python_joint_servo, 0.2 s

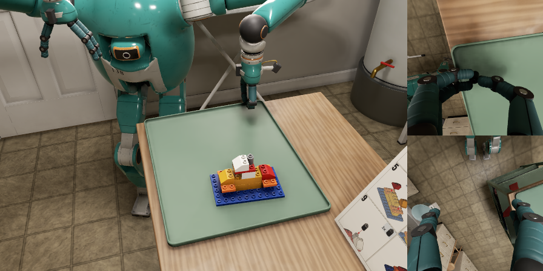R joints 135 61 -67 117 122 -98 1, 363 -80 210, 0 0 -100, 0 100 0, 126, tips 0 -75 146, 12 74 147, -12 74 147. L joints 133 124 -110 134 -83 82 43, 325 409 33, 0 0 -100, 99 15 0, 6, tips 0 13 128, 12 -10 130, -12 -11 131. Torso joints 387. Base. Camera 1216 383 658, -76 -10 -64, -10 99 -3
right.servo_j([2.356, 1.067, -1.177, 2.047, 2.126, -1.713, 0.012])
right.gripper.move(0.126)
right.move_thumb(0.000, -0.075, 0.146)
right.move_index(0.012, 0.074, 0.147)
right.move_middle(-0.012, 0.074, 0.147)
left.servo_j([2.316, 2.168, -1.923, 2.333, -1.450, 1.439, 0.753])
left.gripper.move(0.006)
left.move_thumb(0.000, 0.013, 0.128)
left.move_index(0.012, -0.010, 0.130)
left.move_middle(-0.012, -0.011, 0.131)
torso.move(0.387)
base.move(0.000, 0.000, 0.000)

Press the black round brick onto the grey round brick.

right.servo_j([2.356, 1.067, -1.177, 2.046, 2.126, -1.713, 0.011])
left.servo_j([2.323, 2.045, -1.881, 2.205, -1.385, 1.462, 0.752])
left.gripper.move(0.000)
left.move_thumb(0.000, 0.009, 0.126)
left.move_index(0.012, -0.006, 0.128)
left.move_middle(-0.012, -0.006, 0.129)
